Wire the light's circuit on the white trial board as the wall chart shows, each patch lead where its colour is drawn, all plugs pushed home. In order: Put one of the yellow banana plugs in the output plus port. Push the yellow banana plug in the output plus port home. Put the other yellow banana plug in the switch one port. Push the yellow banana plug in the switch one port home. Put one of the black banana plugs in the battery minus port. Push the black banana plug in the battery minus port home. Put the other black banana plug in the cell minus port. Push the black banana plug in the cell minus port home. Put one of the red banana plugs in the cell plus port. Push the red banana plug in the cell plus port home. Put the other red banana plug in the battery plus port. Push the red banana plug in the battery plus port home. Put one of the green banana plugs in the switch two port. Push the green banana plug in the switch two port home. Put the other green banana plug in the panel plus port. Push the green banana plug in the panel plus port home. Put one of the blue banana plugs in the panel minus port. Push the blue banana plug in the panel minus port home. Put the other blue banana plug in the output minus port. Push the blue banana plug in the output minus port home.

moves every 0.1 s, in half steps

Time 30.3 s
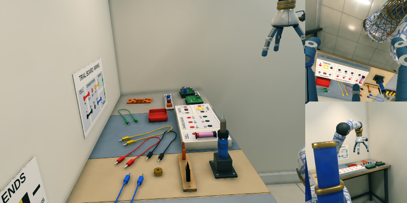C518 R617533483500600500479500402142t500418647i571541647m429541647e670479421

hold
B500499500
B500495501
B501489502
B501483504
B502477505
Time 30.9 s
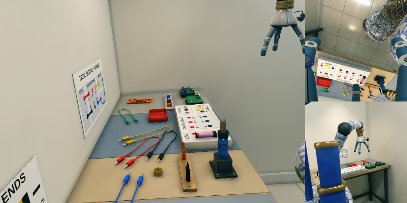C518 R617533487500600500480500402142t500418647i571541647m429541647e670479425

B502472506
B503467507
B503463508
B503459509
B503454510
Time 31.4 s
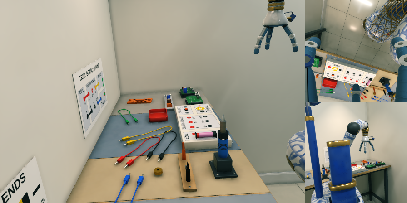C518 R617533503500600500482500402142t500418647i571541647m429541647e671479443

B504451511
B504448511
B504446511
B505443512
B505441513
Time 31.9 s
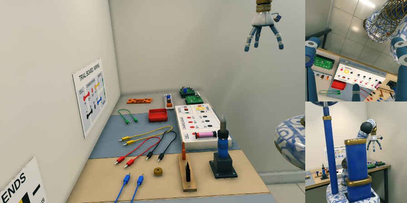C518 R616533529500600500487500401142t500418647i571541647m429541647e673479472

B505441513
B505441513
B505441512
B504441512
B504442512
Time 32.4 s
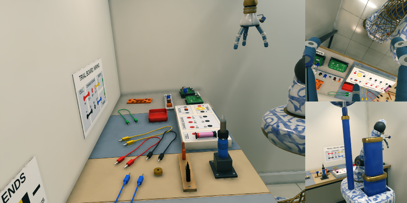C518 R613533559500600500491500400142t500418647i571541647m429541647e672479504

B504444512
B505447512
B504450511
B504453510
B503457509
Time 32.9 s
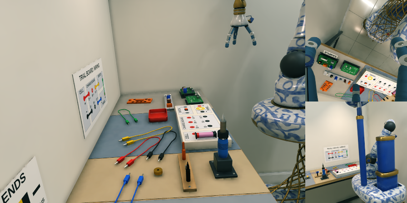C518 R609533584500600500495500400142t500418647i571541647m429541647e671479532

B503461509
B503466508
B502470506
B502475505
B501481504
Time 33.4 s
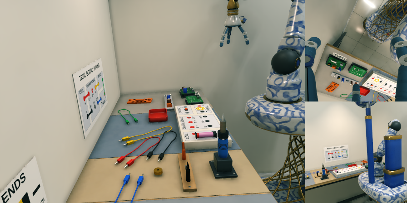C518 R606533600500600500498500400142t500418647i571541647m429541647e670479549

B501487503
B500492502
hold
hold
hold
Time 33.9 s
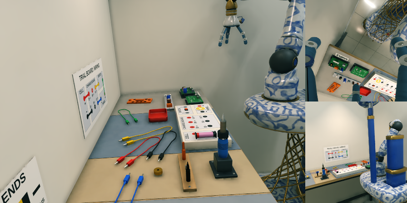C518 R606533604500600500498500400142t500418647i571541647m429541647e669479553

R476508478499506502500t500504500i496498500m504498500
R452516454498514503500t500510500i492495500m508495500
R429522430497522508500t500512500i490494500m510494500
R417526419496528509500t500510500i491495500m509495500
R411530415493532510500t500507500i491495500m509495500
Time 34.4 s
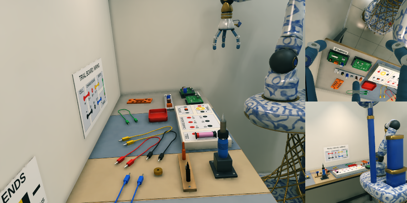C518 R593537591496600499484498401123t500430647i560535647m440535647e665475549

R406530411492534511500t500506500i491495500m509495500
R407528410491536513500t500505500i491495500m509495500
R409528411490540515500t500506500i491495500m509495500
R409530411488542514500t500507500i491495500m509495500
R409530411485542514500t500508500i491494500m509495500
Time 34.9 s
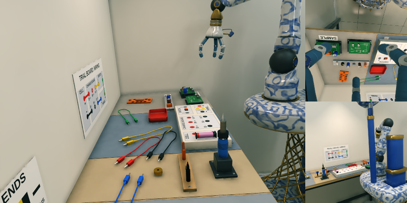C518 R569545568485599494453488413097t500440647i547527647m453527647e652469541

R408530413484542513500t500508500i490494500m510494500
R409530414484544513500t500508500i490494500m510494500
R408530413482544512500t500508500i490494500m510494500
R408528413479544512500t500508500i489494500m511494500
R409528414478546514500t500510500i489494500m511494500
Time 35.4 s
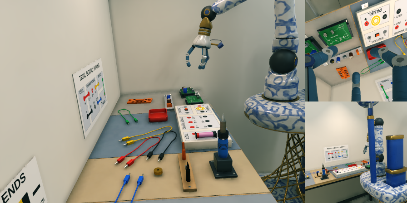C518 R545553545473595488425471440067t500452647i533519647m467519647e634466526

R409528414478546514500t500512499i489494499m511493499
R410528412476544510500t500512499i495497499m507496499
R408530413474542509500t500513500i495497500m505497500
R409530414473542510500t500512500i496498500m504498500
R409530414473542510500t500503500i499499500m501499500
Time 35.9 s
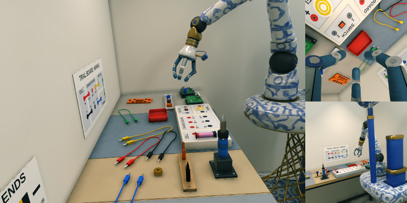C518 R521561523460590483412457481038t500471647i523513647m478513647e615470508

R410528412473540510500t500508497i487492495m513492495e440532443
R409530411471540509500t500502500i498499500m501499500e442538444
R409528411470538508500t500505499i494497498m506497498e443542450
R408528413470536508500t500512496i487493493m513493493
R406528411471534506500t500499501i502501501m498502501
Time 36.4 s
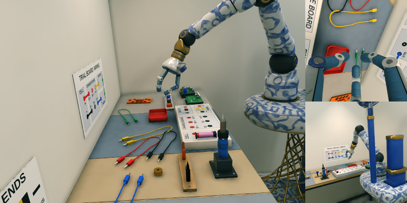C518 R497569500448582478415452523019t500479645i514508644m486508644e600481494

R407530410471532506500t500498502i507504503m493504503
R408532408471530506500
R409534411471528506500
R410542412474526506500e444576461
R415554416477522505500e445584464
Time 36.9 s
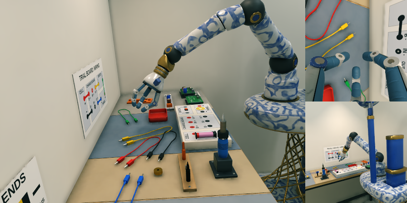C518 R473578477439575474427459555030t500477647i520512647m480512647e585497483

R430570429480518503500e447582475
R450578450485512504500e455572488
R472574473490506503500e466554496
R488560489
R497532498
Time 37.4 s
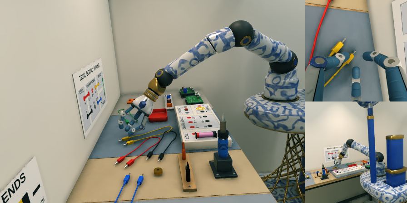C518 R462597466436571473433465566031t500477647i520512647m480512647e575514479

R500510500
hold
hold
hold
hold
R497500500502502501500t500501500i499499500m501500500
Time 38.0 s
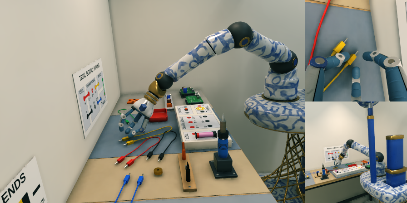C518 R462598466435571473434465566031t500477647i520512647m480512647e574515480

R496502499502504501500t500507498i492495497m508495497
R496504499502504501500t500502500i498499500m502499500
R496506499502504501500t500505499i494497498m506497498
R496508499t500511495i487493493m513492493
R498508499500502503500t500502499i498499499m502499499
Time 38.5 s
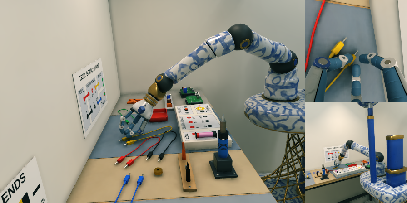C518 R461600466434571476436463567008t500487644i510506642m490506642e574516478

R500508500t500496502i504502503m495502503
R500510500m491505505
R499512502t500496502
R499510502
R500510500
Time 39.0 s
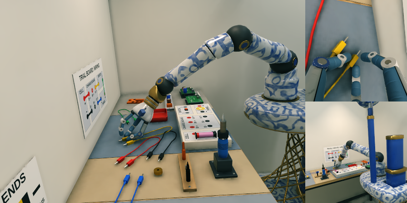C518 R461602466433570476437463568023t500480647i517510647m483510647e573517479

R500512500
R500510500
R499498502
Rt500497501
hold
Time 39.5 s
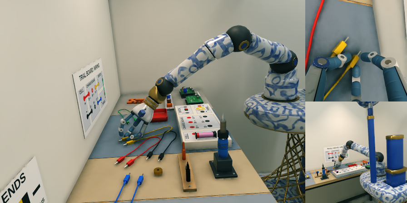C518 R461603466433570476437463568023t500480646i517510647m483510647e573518479

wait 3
Rt500503500m509495500
Rt500513501
hold
hold
Rm507494497
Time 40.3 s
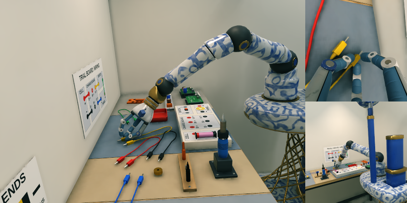C518 R461603466433570476437463568015t500489649i517510647m488509649e573518479

Rm510489494
Rm510488494
R502500501
Rt500506497m507490495
Rt500507497
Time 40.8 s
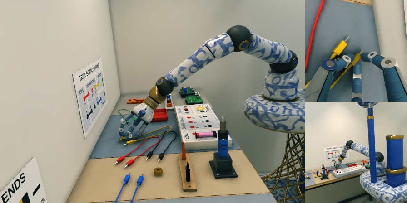C518 R461603466433570476437463568014t500487650i517510647m490508648e573518479

R500500500
hold
R502496501
R508470503
R515438503503498500500
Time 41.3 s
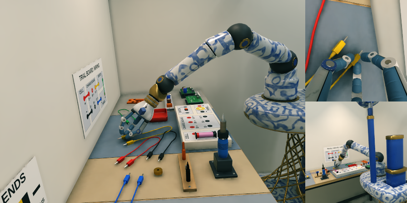C518 R462599467433570476437462568014t500487650i517510647m490508648e574516479

R523404506510492503500
R527384507517488504500e551434490
R530374509521486505500e558436487
R533372509524484505500e560440491
R532372510525482506500e558446494
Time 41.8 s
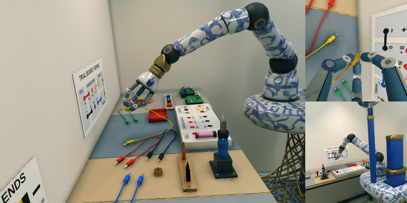C518 R469568468433571479431450552014t500487650i517510647m490508648e587499477

R532370510525482506500e557452496
R531370508527480507500e552458500
R531370508530480506500
R531370508531478505500
R530372509531478505500
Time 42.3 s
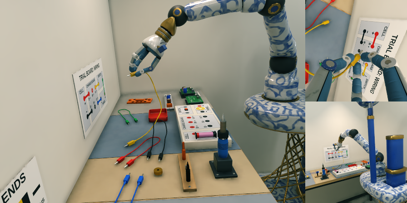C518 R477535471432572484427436525014t500487650i517510647m490508648e600488478

R530372509533478506500
R531372508533476506500e524478512
R533372506534476504500e515484513
R531372508534476504500e506486519
R530372506534474504500e494492523
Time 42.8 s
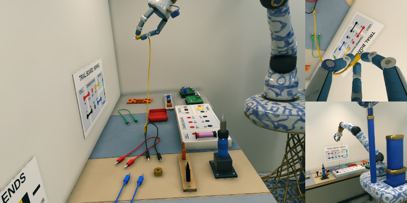C518 R485502473431572491429431489014t500487650i517510647m490508648e606482482

R528376502534474504500
R515400486532476503500
R499424470530478502500
R481476457530476502500
R463544449533474501500
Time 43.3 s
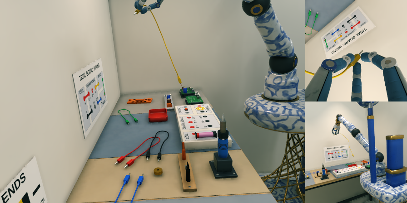C518 R486485467431572497436437456014t500487650i517510647m490508648e592487488

R452590444536472501500
R448610449536472501500
R451614463534474500500
R454614472534474500500
R461620479534474500500e501536454
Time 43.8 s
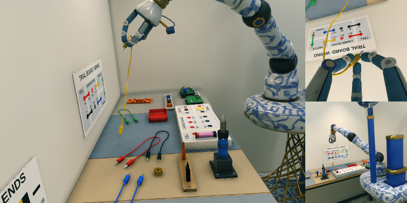C518 R473514457431573504451457424014t500487650i517510647m490508648e589497478

R471624489534474500500e512530452
R491624499534474500500e531514453
R514622512534474497500e548498456
R540618523532476496500e562486461
R561608531532478496500
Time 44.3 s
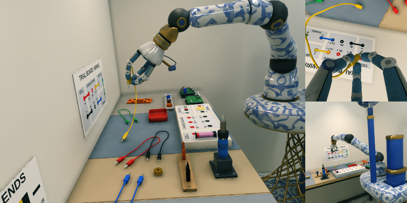C518 R476546459431572510470484406014t500487650i517510647m490508648e597500466

R575598539532478496500
R585590543531478495500
R588582545529480494500
R589576548526482494500
R586568548523484495500
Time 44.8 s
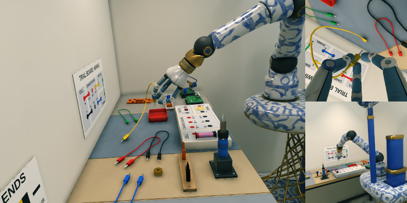C518 R498567471431571514489509401014t500487650i517510647m490508648e614492464

R581558548522486493500
R577548547521486495500
R574538548518488496500
R570528547516490494500
R565520546513492495500
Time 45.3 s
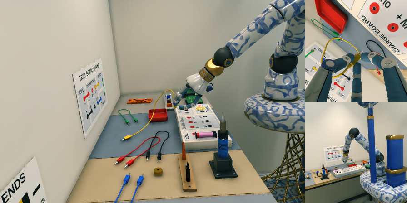C518 R517578483431571518501526403014t500487650i517510647m490508648e625486466

R559514542512494496500
R554510538510494497500
R544512531507496497500
R533518526
R521524515
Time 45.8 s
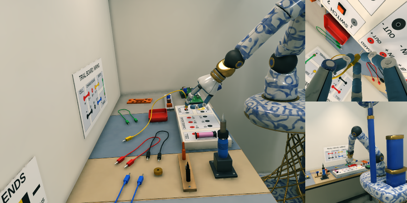C518 R529582491432571519506531405014t500487650i517510647m490508648e631483469

R510528507
R503524502
hold
R500502500
hold
hold
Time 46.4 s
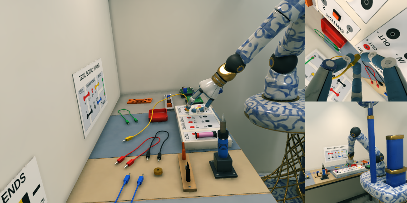C518 R530586492432571519505531405014t500487650i517510647m490508648e630485467

hold
R503502500502500501500
R506504499502500504500
R508506499501500506500
R507506500499500504500
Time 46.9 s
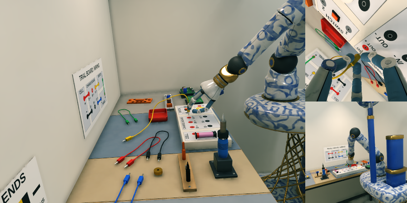C518 R531587491430569520505532405014t500487650i517510647m490508648e631486465

R507508500499500504500
R507506500501500506500
R503508500
R498508499
R496508499
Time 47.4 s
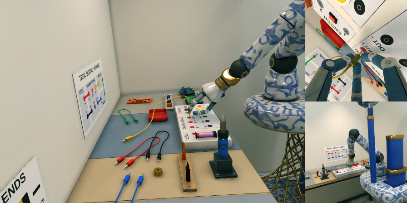C518 R531589491428567520504533406014t500487650i517510647m490508648e631489462

R497506498
R496506499
R497506500500500497500
R499506502499500492500
R500506500498500486500
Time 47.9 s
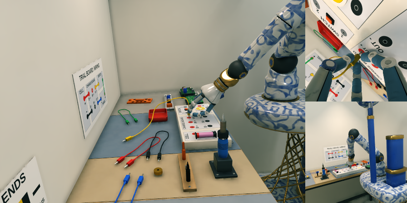C518 R531590491431569520505532405014t500487650i517510647m490508648e629489463

R497506500496500478500
R497506500495500469500
R496504502495500469500
R497502500494500474500
R500502500497500483500
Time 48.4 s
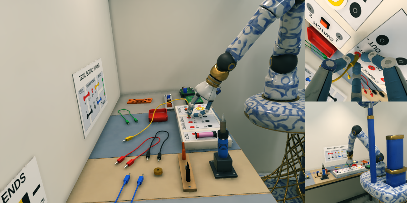C518 R531592491448584517511526404014t500487650i517510647m490507648e620481476

hold
R500502500
hold
R499502502500500497500t500505498m505494497
R500500500495500487500t500501499m502498499e484492523
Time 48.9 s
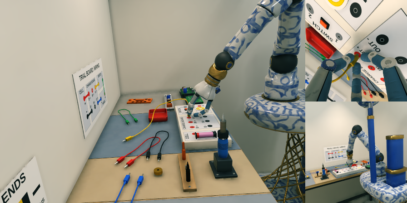C518 R531592491451586517512526404014t500487650i517510647m489507648e619480478

R499498502491500474500t500499500m499500500
R496496502488500465500t500499500i502501500m499501500
R492494504487500459500t500499500m498501500
R488490504484500457500t500498500i503502500m498501500
R485486504484500457500t500493498i506503500m494502499
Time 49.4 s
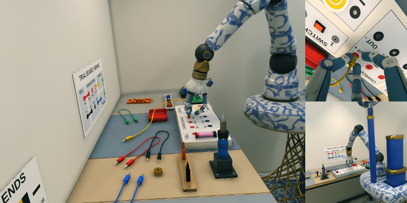C518 R530590491482598506518510402020t500484650i519511647m487509648e607478489

R485482504486500461500t500491498i508505500m492503499
R485482504489498470500t500494498i505503500m494502499
R488486504494500484500t500498498i501501499
R492492504497500493500t500501499i498499500
R496496502i497498500
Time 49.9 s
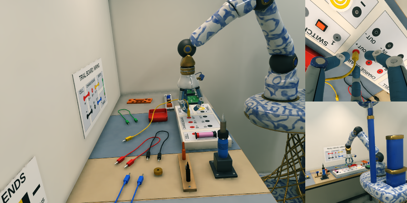C518 R528587492500600500519500402032t500477647i523514647m481511647e597482493

Ri496498500
Ri496498500
Ri497498500
Rt500504500m504498500
R501500498t500506500i496497500m505497500
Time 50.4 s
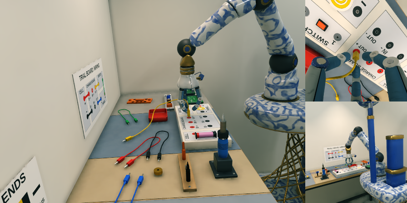C518 R527587492500600500519500402026t500480647i519511647m482511647e597482493

R502500497t500506500i496497500m505497500
Rt500506500i495497500m506497500
Rt500506500i495497500m506497500
Rt500506500i495498500m506497500
Ri495497500m504497499
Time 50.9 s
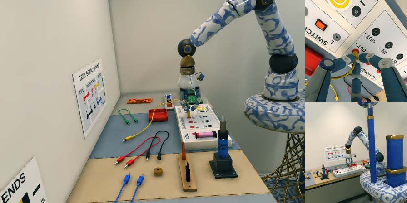C518 R528587492500600500519500402009t500489647i512507647m490506647e597482493

Rt500501500i497498500
R500500500t500505498i495497497m506496497
R500506500t500501500i498499500m501499500
R500512500
R500516500i500500501m501499499
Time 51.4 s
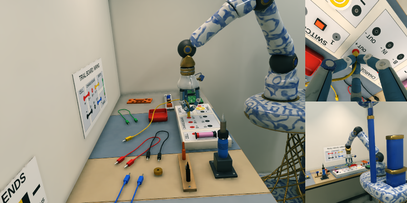C518 R527588492500600500519500402003t500491647i509505647m492505647e597482493

R502520501
R502524501
R502522501t500500499
Rt500499500
Rm501498501
R502508501i498499499m500499500
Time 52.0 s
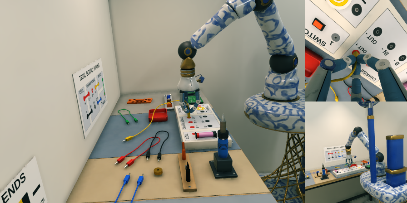C518 R527589492499600500519500402003t500491646i509505647m492505645e596483492

R502500501t500504499i494497497m504497498
R502500501t500508496i489494494m509495495
R502500501t500509496i489494494m510494494
Rt500507497i491495495m509494495
Rt500506497i492496495m508495495
Rt500505497i493496496m507496496
Rt500499499i498499498m502498498
Rt500490500i507504500m494503500
